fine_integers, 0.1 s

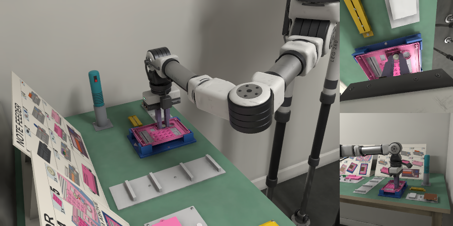R 595 -242 42, 0 0 -100, -99 11 0, 15. Base. Camera 1020 557 581, -43 -76 -48, -86 51 -5
59547,-24214,4230,20889,-23431,24,1540,0,0,0

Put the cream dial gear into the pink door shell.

59551,-24213,4227,20807,-23504,24,3040,-16,-1,1
